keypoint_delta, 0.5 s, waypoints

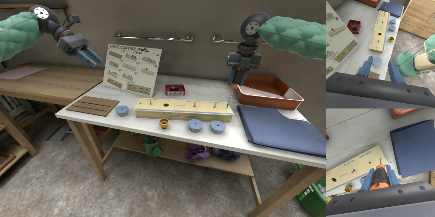R 321 248 541, 0 100 0, 95 0 -31, 33. L -287 168 570, 70 71 -6, -9 0 -100, 44. Base. Camera 440, 0 59 81, 100 0 0

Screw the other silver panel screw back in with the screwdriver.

R500508500530500488470500512 L500500500499501501498501501 B500500500
